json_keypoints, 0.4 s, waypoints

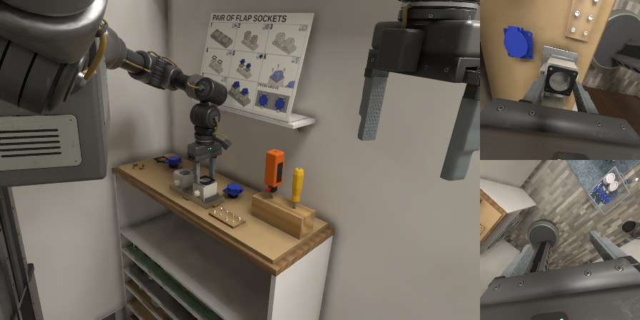R 442 -396 467, 0 0 -100, 0 -100 0, 110. L 406 366 108, 0 0 -100, -89 -45 0, 54. Base. Camera 163 -661 570, 32 88 -35, 95 -32 5
{"right": {"points": [441.8, -396.0, 586.5, 441.7, -330.9, 466.5, 441.7, -460.9, 466.5]}, "left": {"points": [406.4, 365.9, 228.1, 373.0, 349.1, 108.2, 439.5, 382.3, 108.1]}, "base": [0.0, 0.0, 0.000]}

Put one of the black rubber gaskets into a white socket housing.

{"right": {"points": [441.4, -395.7, 587.0, 441.3, -330.6, 467.0, 441.3, -460.6, 467.0]}, "left": {"points": [406.0, 367.4, 223.1, 373.2, 350.8, 103.2, 438.5, 383.5, 103.0]}, "base": [0.6, 0.1, -0.001]}
